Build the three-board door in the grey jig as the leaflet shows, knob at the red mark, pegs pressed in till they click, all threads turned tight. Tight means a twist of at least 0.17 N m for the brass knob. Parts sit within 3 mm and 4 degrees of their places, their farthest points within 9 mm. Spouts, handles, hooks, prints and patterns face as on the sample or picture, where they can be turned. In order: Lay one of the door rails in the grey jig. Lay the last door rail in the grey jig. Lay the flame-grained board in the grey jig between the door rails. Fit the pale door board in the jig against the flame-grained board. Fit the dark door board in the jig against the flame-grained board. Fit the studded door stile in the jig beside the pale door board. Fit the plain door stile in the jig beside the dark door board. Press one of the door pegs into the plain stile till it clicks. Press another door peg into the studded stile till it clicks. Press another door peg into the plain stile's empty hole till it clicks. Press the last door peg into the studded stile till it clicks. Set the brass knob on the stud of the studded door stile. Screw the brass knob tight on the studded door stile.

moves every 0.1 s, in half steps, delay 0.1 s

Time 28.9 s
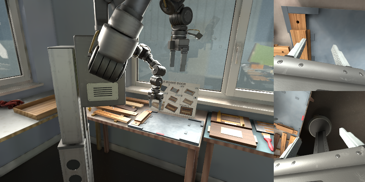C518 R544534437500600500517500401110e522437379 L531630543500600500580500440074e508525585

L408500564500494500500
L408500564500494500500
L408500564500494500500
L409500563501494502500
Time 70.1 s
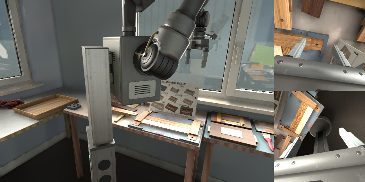C518 R573534461500600500537500407110e563437400 L512630567500600500550500587076e477533605

L399500541500506500500
L398500542500506500500
L398500542500506500500
L400500543500506500500
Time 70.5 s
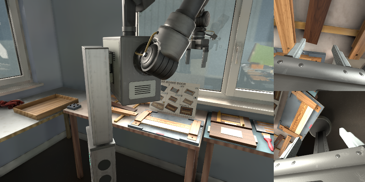C518 R573534461500600500537500407110e563437400 L490630576500600500554500584076e449528604

L402504542500508500500
Re502500499 L405516540500508500500e414474462
L416528534500506500500e437482467
L439538526500504500500e469494486
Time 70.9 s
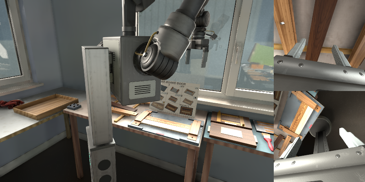C518 R573534461500600500537500407110e563437400 L469632585500600500558500582076e426520596

L455542519
L480528509
hold
hold
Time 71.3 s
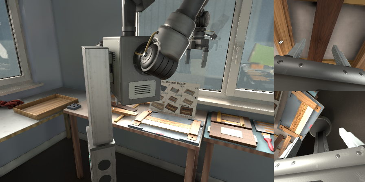C518 R573534462500600500537500407110e563438400 L461639589500600500559500581076e423520594

hold
hold
hold
L503500501
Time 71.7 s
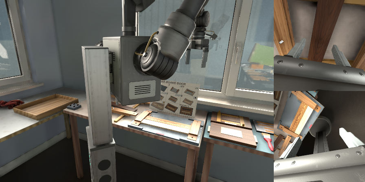C518 R573534461500600500537500407110e563438400 L461639589500600500559500581076e423520594

hold
L502500499
hold
hold
hold
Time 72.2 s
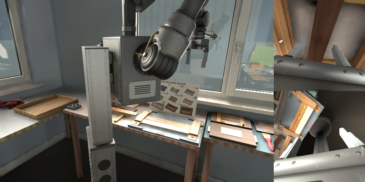C518 R573534461500600500537500407110e563438400 L462639589500600500559500581076e423520595

L500514500
L498526501
L498528501501502502500
L501522502
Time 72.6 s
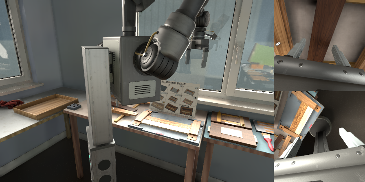C518 R573534461500600500537500407110e563438400 L462643589500600500559500581076e426521596

L500514500500500500500
hold
hold
hold
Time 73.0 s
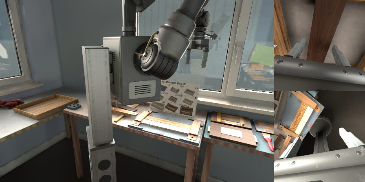C518 R573534461500600500537500407110e563438400 L462645589500600500559500580076e429523597

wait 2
L500500500500500500460
L500500500500500500460
L500498500500500500460
L499498498500500500460
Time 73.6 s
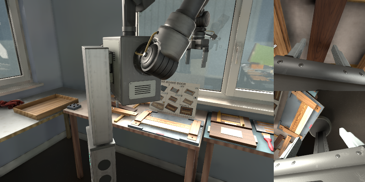C518 R573534461500600500537500407110e563438400 L462645589500600500559500580068e429523597

L499500498500500500490
L500500500500500500490
L502482499500500500490
L503454498500502500500
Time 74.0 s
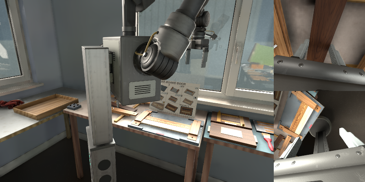C518 R573534461500600500537500407110e563438400 L462645589500600500559500580057e428523597

L519436485500508500500
L544434464500518500500
L565448449500530500500
L576470443498536501500
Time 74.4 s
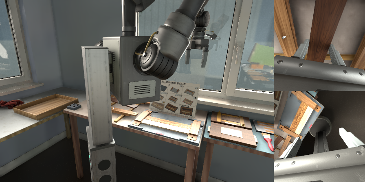C518 R572534461500600500537500407110e563438400 L466634585500600500565500576057e423519595

L578488439498538501500
L575498438500538500500
L572500440500538500500
L564500443500538500500
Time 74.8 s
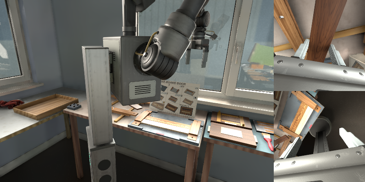C518 R573534461500600500537500407110e563438400 L482630573500600500583500556057e439525602

L562500444500538500500
L560500447500538500500
L557500451498538501500
L554500453498538501500
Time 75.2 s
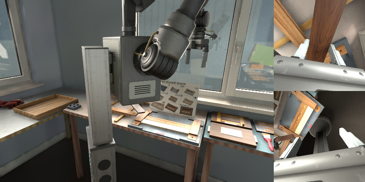C518 R573534461500600500537500407110e563437400 L495630561500600500595500530057e463534605

L549500453500538500500e610522488
L548500454500538500500e609510486
L545498458500538500500e604502480
L543498462500538500500e595500476
